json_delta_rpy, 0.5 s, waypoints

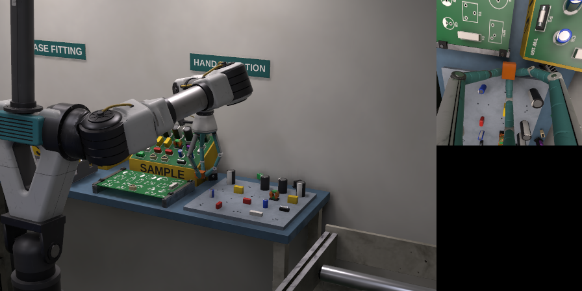R 679 -125 861, -1 1 -100, 93 -38 -1, 18, tips 0 -21 199, 16 9 199, -6 4 196. Base. Camera -1131 -1103 1604, 85 43 -30, 46 -89 0

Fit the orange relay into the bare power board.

{"arm": {"position": {"x": -2.8, "y": 9.8, "z": 12.0}, "rotation": {"roll": 0.9, "pitch": -0.8, "yaw": 25.4}, "grip": 0.02, "thumb": {"thumb_x": 0.0, "thumb_y": 10.0, "thumb_z": -3.2}, "index": {"index_x": -11.1, "index_y": -12.7, "index_z": -5.0}, "middle": {"middle_x": 3.8, "middle_y": -1.9, "middle_z": -1.3}}, "base": {"forward": 0.1, "left": 0.0, "turn_left": 0.0}}
